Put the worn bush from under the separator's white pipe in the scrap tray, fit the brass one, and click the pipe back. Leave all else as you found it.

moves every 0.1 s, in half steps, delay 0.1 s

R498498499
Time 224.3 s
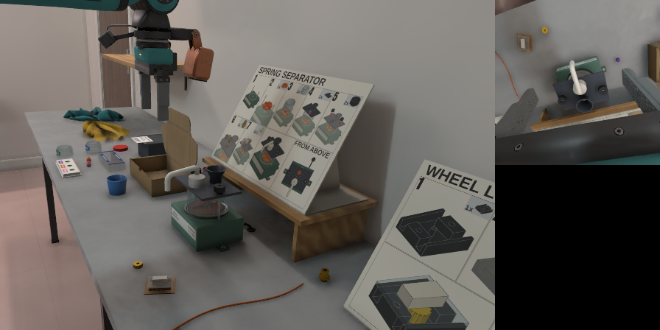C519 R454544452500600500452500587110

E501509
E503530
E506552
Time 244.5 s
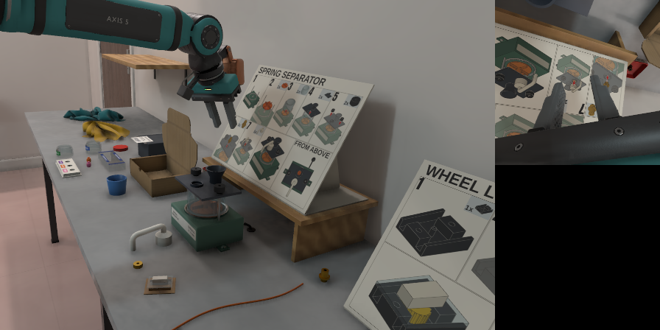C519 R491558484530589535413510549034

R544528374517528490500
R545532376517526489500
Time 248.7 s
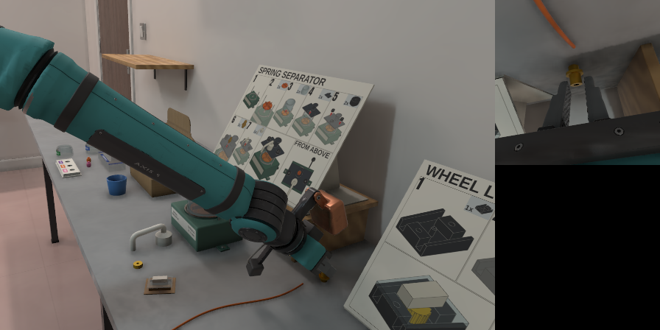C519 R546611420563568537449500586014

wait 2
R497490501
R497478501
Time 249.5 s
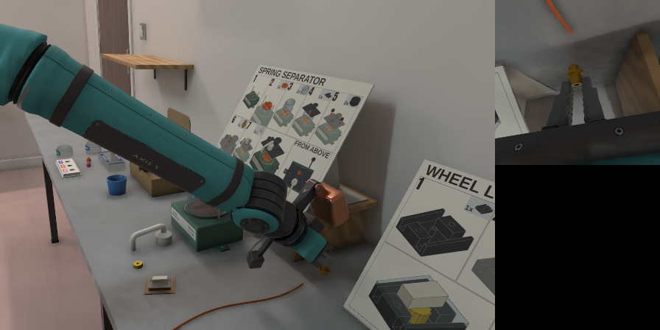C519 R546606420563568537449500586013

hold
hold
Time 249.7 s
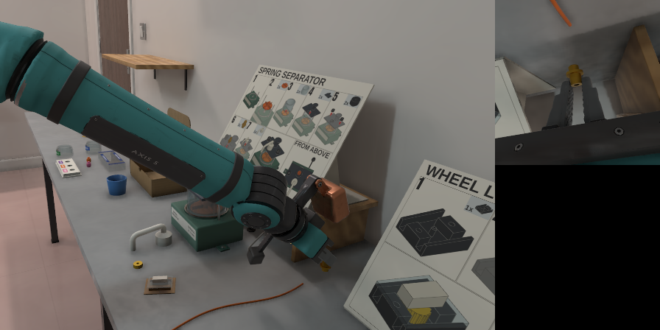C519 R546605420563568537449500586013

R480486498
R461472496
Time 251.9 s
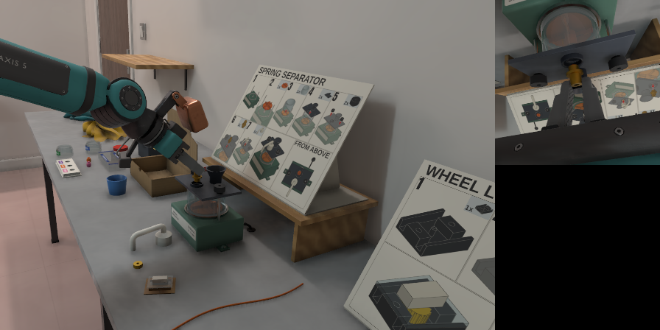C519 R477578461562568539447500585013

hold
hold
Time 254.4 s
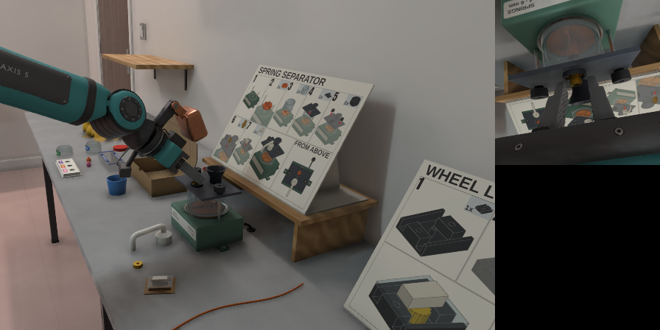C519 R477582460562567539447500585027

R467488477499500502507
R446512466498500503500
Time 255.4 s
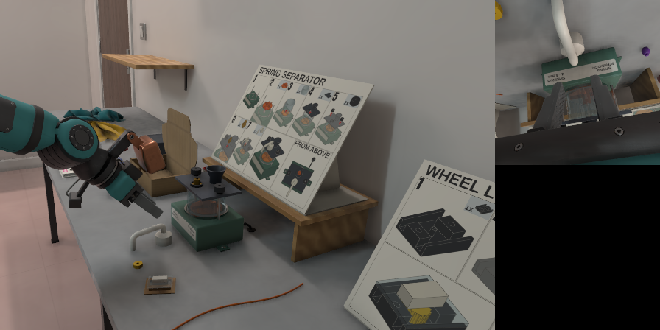C519 R455598446559572537447500585034

hold
hold
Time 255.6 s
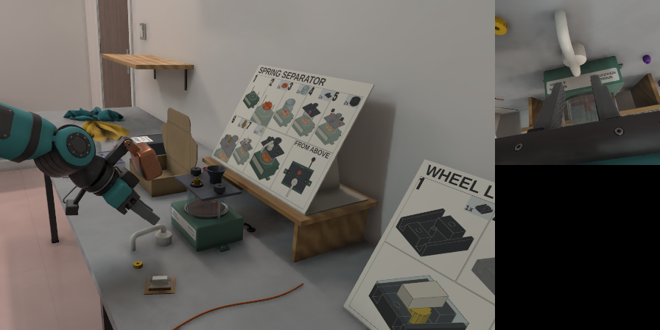C519 R454601446559572537447500585034

hold
R510510506
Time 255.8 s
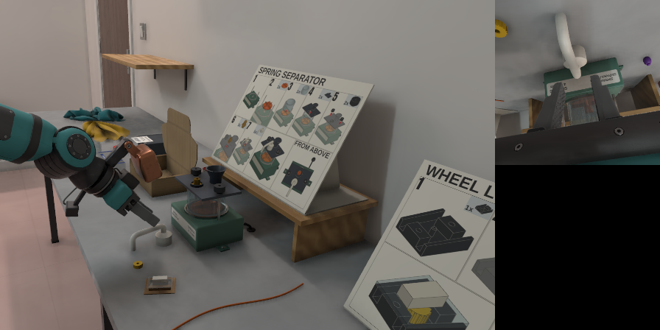C519 R454601446559572537447500585034

R522524514
R530536519
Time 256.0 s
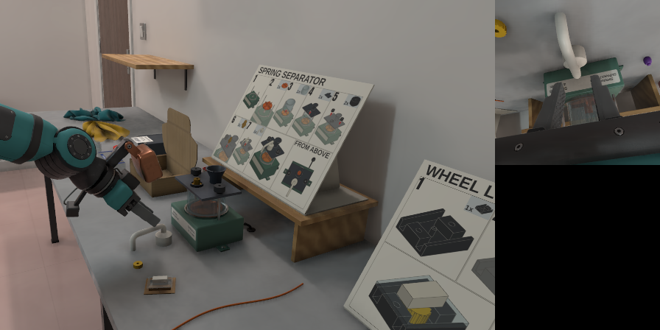C519 R455602446559572537447500585034

R529536518
R520526513
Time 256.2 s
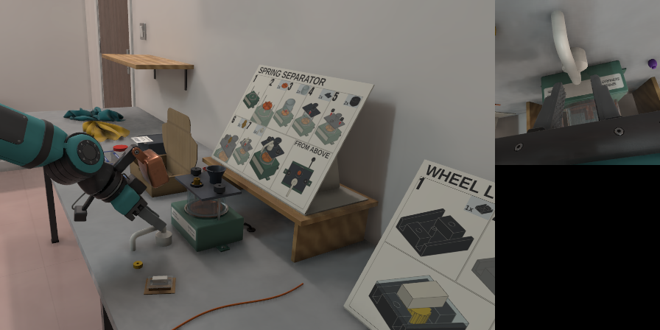C519 R458606448559572537447500585034

R513514506
hold
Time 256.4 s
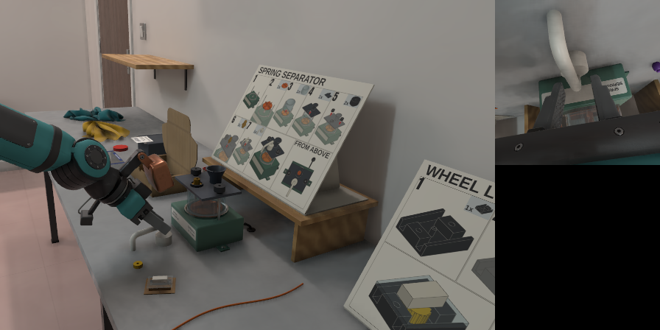C519 R460608449559572537447500585034

hold
hold
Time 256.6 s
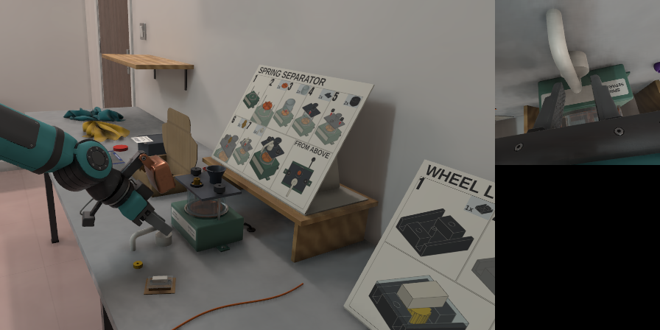C519 R460608449559572537447500585034

R498498499500500500466
hold
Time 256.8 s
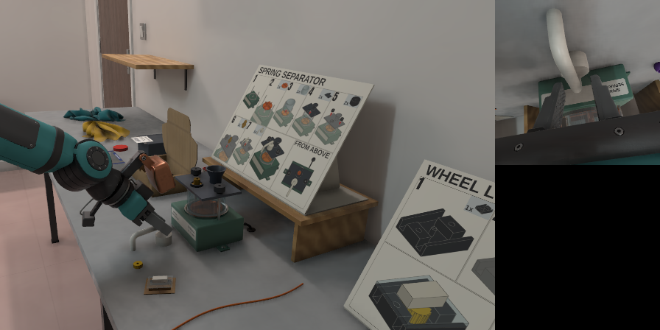C519 R460608449559572537447500585031

hold
hold
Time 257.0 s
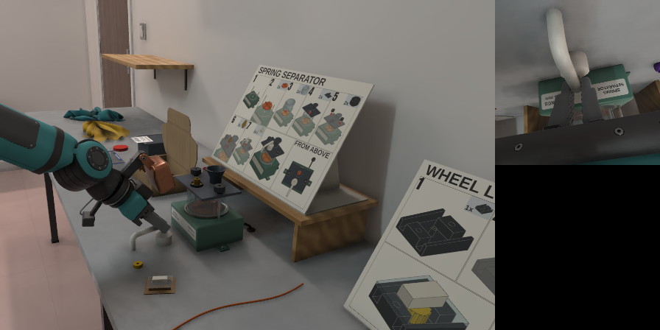C519 R460608449559572537447500585011

R498492499
R498480499
R498468499
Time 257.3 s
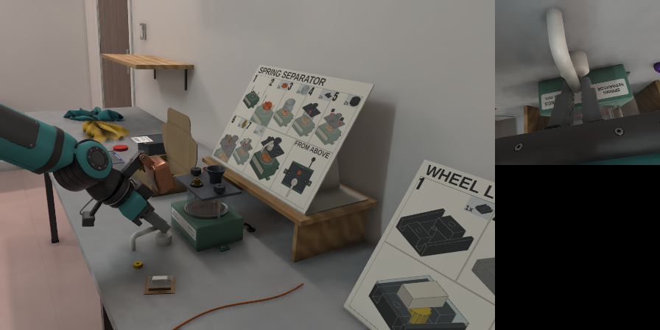C519 R460608449559572537447500585011

R498462499
R498468499
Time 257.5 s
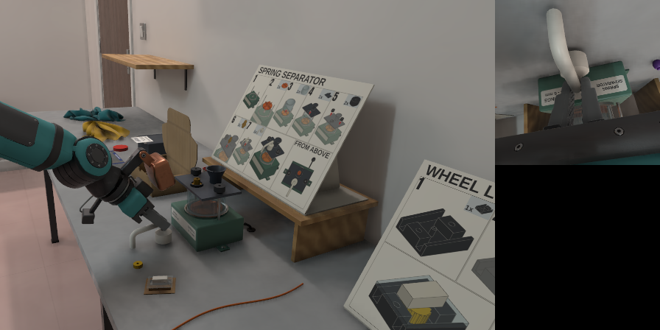C519 R460606449559572537447500585011

hold
R500490500
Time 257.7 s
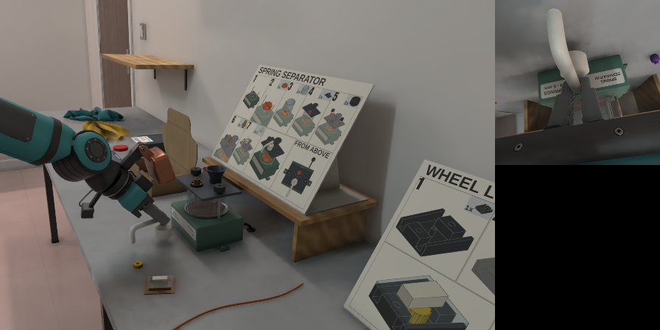C519 R460603449559572537447500585011

hold
hold
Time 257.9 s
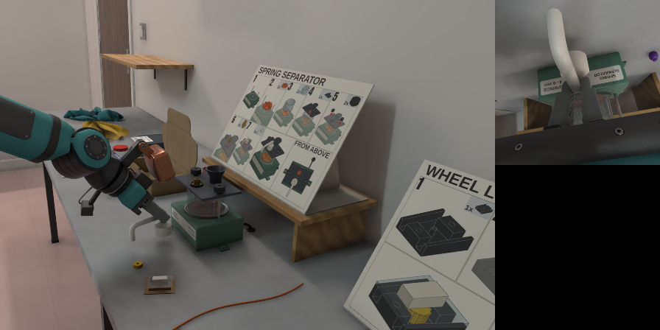C519 R460602449559572537447500585011

hold
R501478498
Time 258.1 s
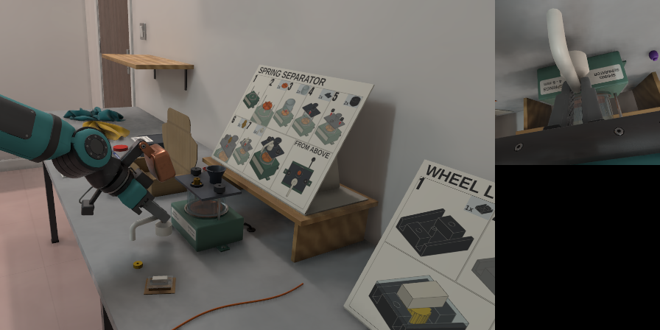C519 R460602449559572537447500585011

R504454500
R510418504
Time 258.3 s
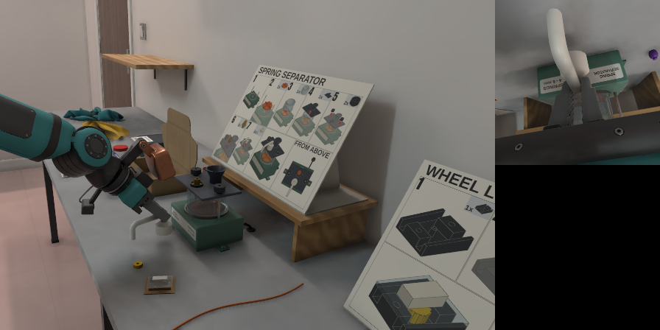C519 R460599449559572537447500585011

R514392509
R522378514
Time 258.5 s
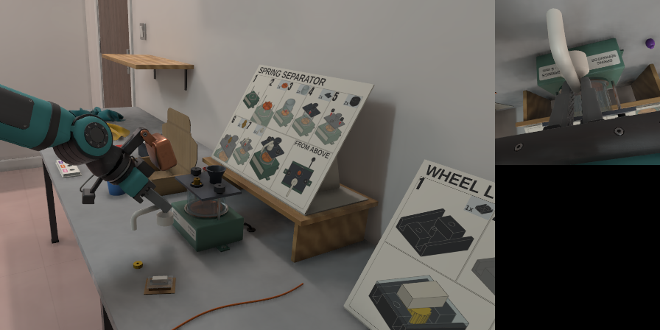C519 R461594450558572537447500585011

R532374520
R551384532
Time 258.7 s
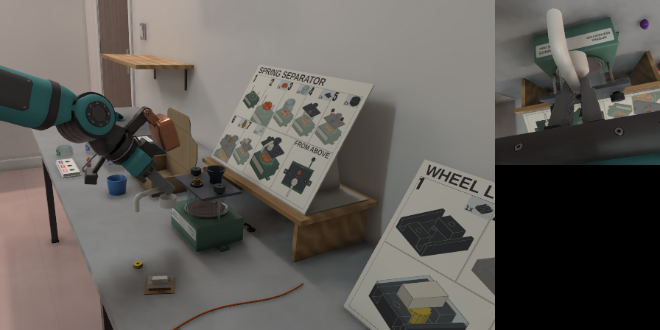C519 R463583451558572537447500585011

R564402541
R566450542500502500500
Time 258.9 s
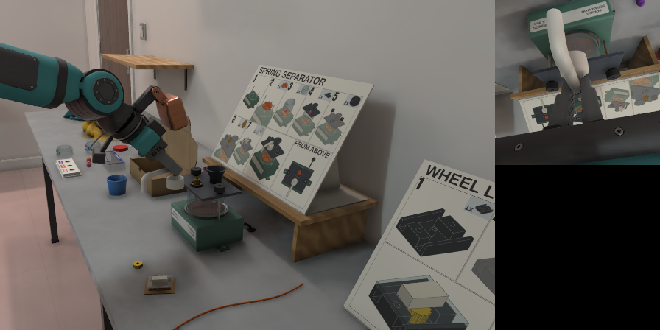C519 R467573454558572537447500585011

R556496535
R536530522
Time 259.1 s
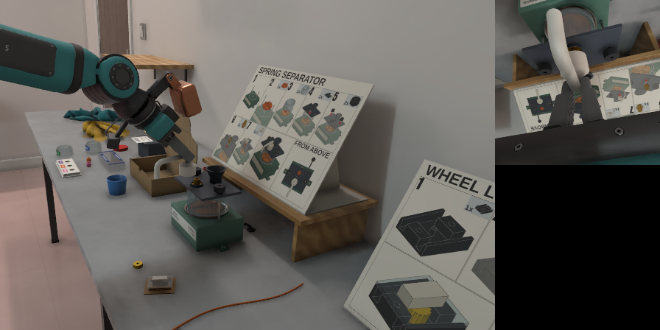C519 R473569458558573536447500585011

R517536511
R503524502501500498500
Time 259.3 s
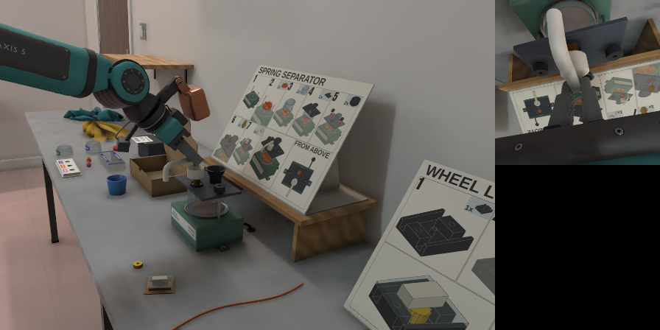C519 R477572460558573536447500585011

hold
hold
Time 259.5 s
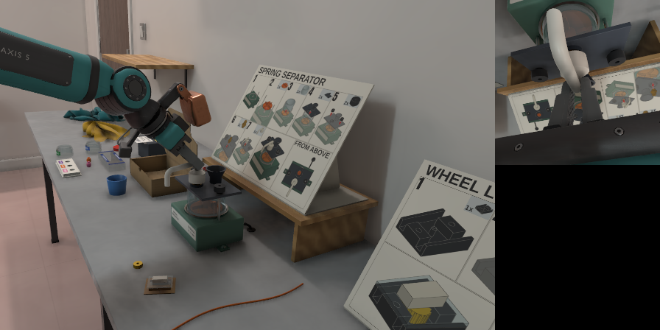C519 R477574460559572536447500585011

R498498499
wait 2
R498500499
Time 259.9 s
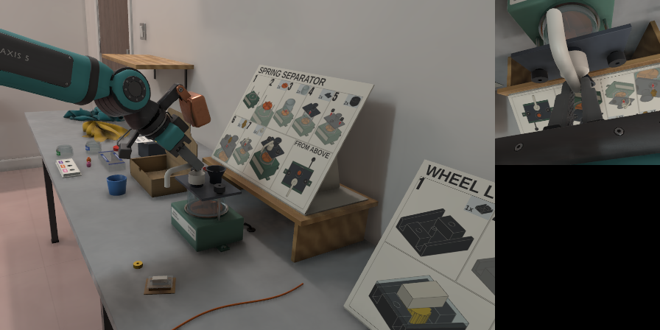C519 R477574460559572536447500585011

R499502497
R501506498
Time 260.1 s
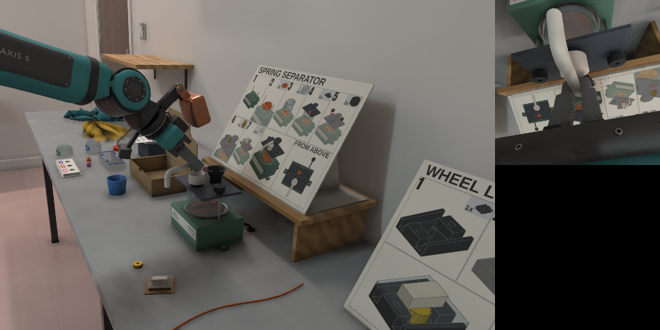C519 R477575460559572536447500585011

R501510498
R502518501
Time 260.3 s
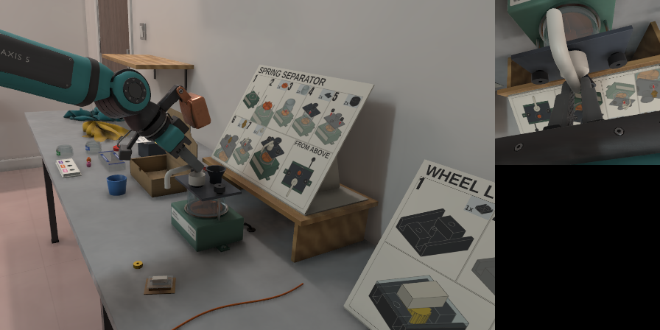C519 R477575460559572536447500585011

R503526502
R507532504
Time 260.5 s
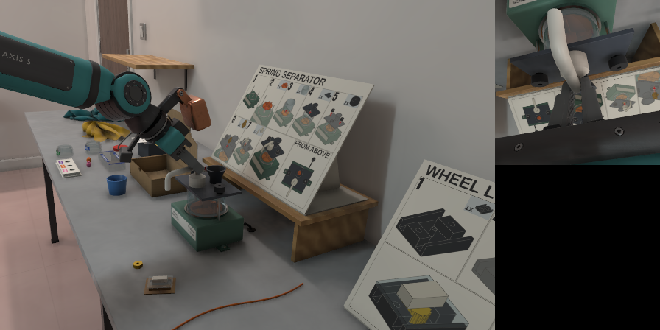C519 R477576460559572537447500585011

R508542505
R511542505
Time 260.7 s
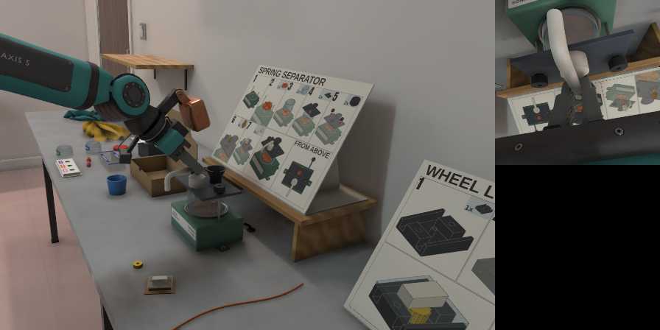C519 R477577460560571537447500585011

R510534504
R504516500
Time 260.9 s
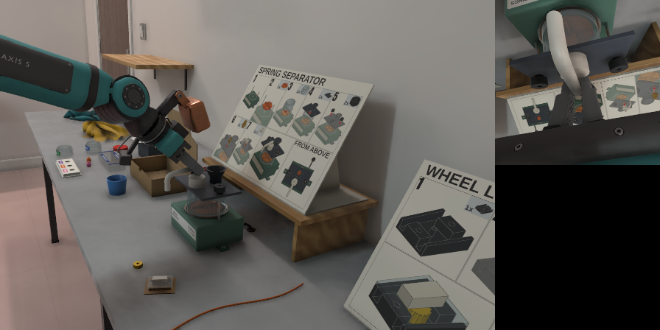C519 R477577460560571537447500585011

R499496497
R498492496
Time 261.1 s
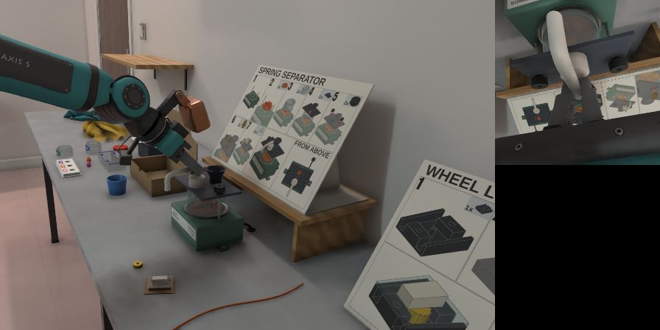C519 R477577460560571537447500585011

hold
hold
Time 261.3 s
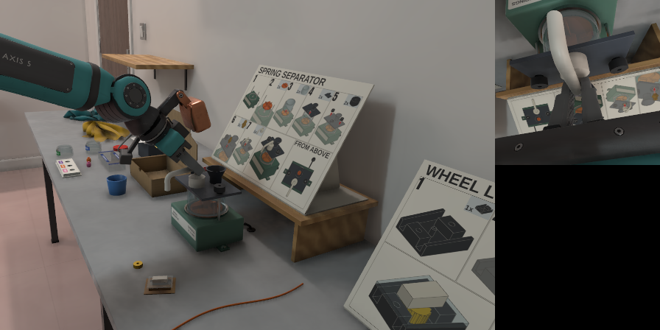C519 R477577460559572537447500585011

hold
R498492496500500500521
hold
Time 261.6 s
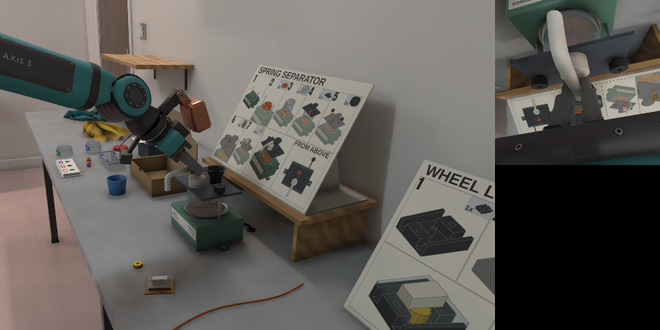C519 R477577460559572537447500585011

hold
hold
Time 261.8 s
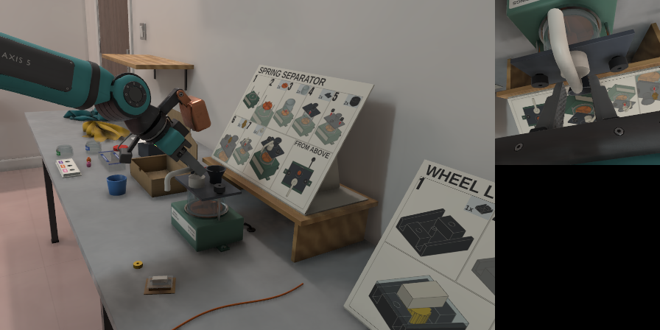C519 R477577460559572537447500585032

R493490496
R480474487
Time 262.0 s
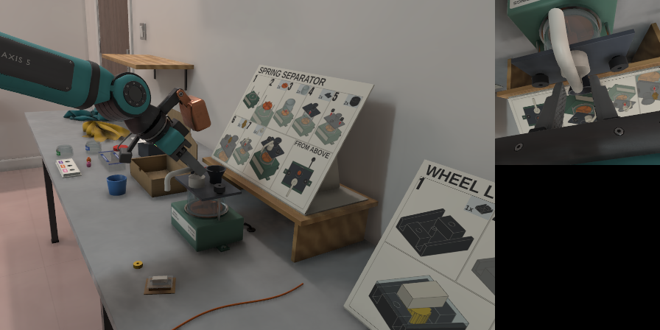C519 R477577460559572537447500585032

R461450476
R441426463
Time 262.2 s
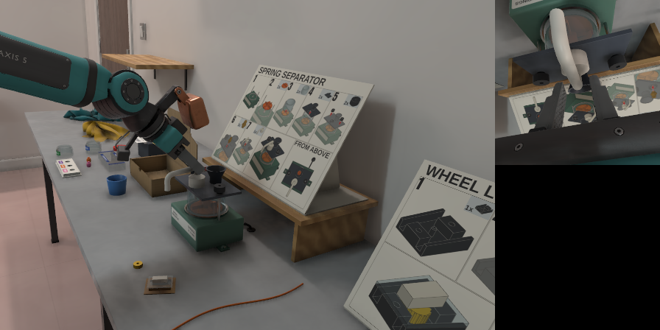C519 R475574459559572536447500585032

R436420460
R442428464
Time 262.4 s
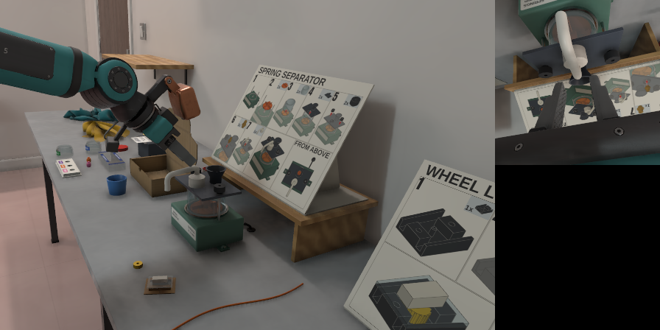C519 R470568456559572537447500585032

R461452476
R480474487
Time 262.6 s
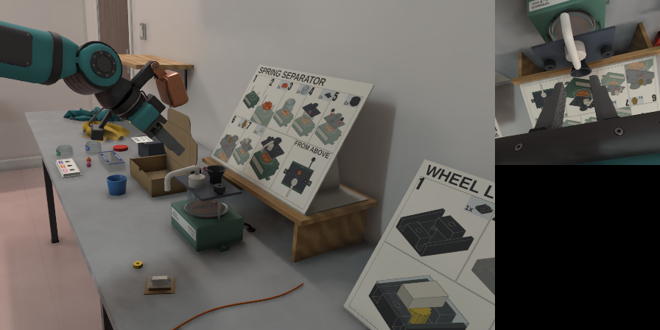C519 R465561452559572537447500585032

hold
hold
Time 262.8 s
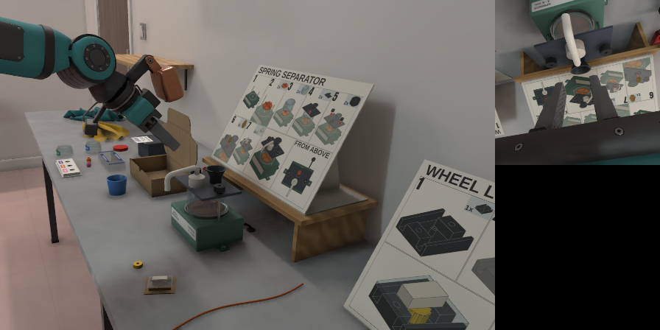C519 R464560452559572537447500585032

hold
hold
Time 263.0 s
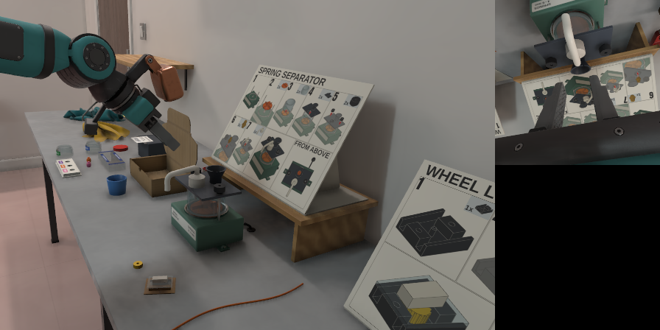C519 R464560452559572537447500585032

hold
hold
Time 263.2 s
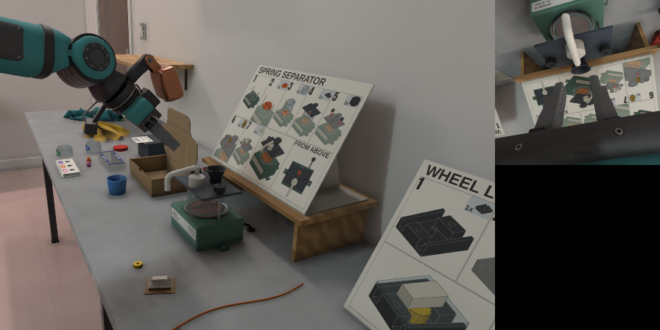C519 R464560452559572537447500585032

hold
hold
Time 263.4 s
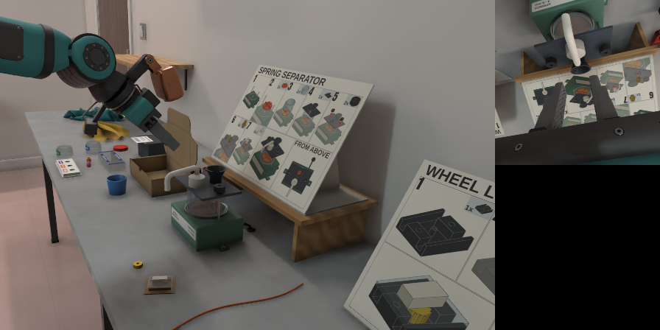C519 R464560452559572537447500585032

hold
hold
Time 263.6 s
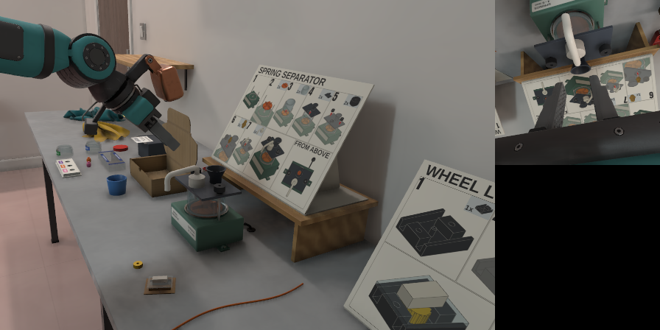C519 R464560452559572537447500585032

done
